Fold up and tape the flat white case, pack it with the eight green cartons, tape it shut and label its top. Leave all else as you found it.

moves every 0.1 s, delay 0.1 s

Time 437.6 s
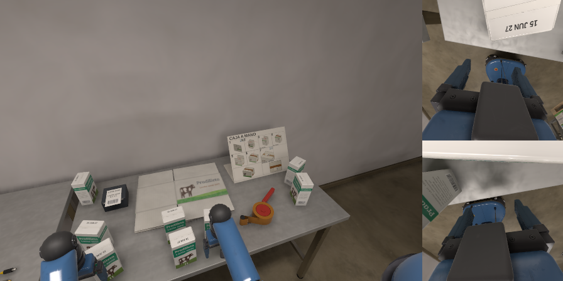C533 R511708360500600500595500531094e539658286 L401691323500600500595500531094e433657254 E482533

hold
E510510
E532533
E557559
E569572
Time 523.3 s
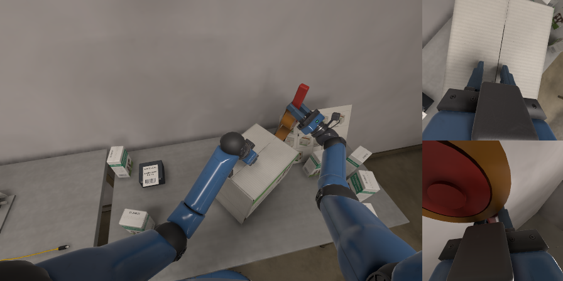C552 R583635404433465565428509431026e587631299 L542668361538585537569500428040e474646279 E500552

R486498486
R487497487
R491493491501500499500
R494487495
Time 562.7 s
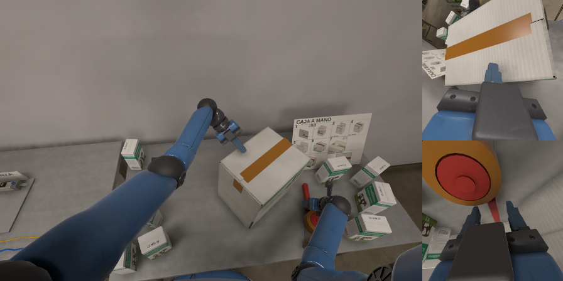C552 R620732336506593537401500515060e566656256 L537667368565567463424553463000e473618315 E500552

R502526511
R502520509
R501513506
R500506503
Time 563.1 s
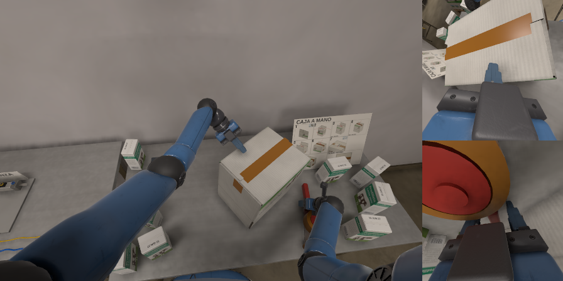C552 R621742340506593537401500514060e572654262 L537667368565567463424553463000e473618315 E500552

hold
hold
R500501500500500500460
R501501501500500500460
R501500501500500500460
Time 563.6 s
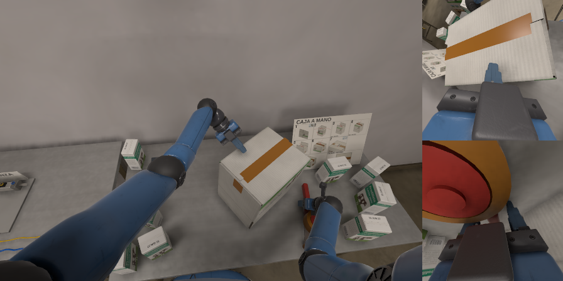C552 R621743340506593537401500514060e572653264 L537667368565567463424553463000e473618315 E500552

R500500501500500500460
R499501500500500500460
R500500500500500500471
hold
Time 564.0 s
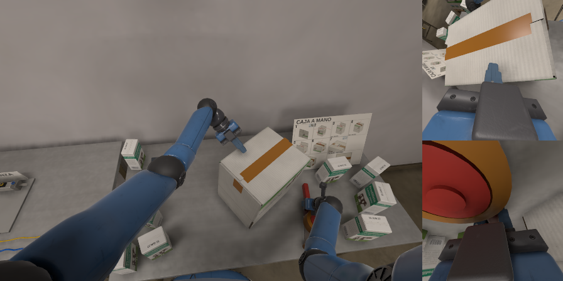C552 R621743340506593537401500514026e573653264 L537667368565567463424553463000e473618315 E500552

hold
R500500501
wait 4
R500498501
R500494501
R501487501
R500479502500499501500
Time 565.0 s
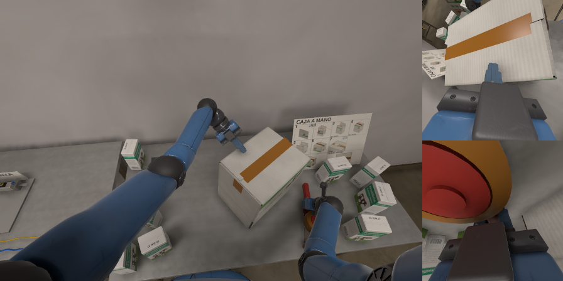C552 R621742340505592538401500514026e572654263 L537667368565567463424553463000e473618315 E500552

R499468506502496503500
R499461512505493506500
R498456521510491511500
R498452527513489515500
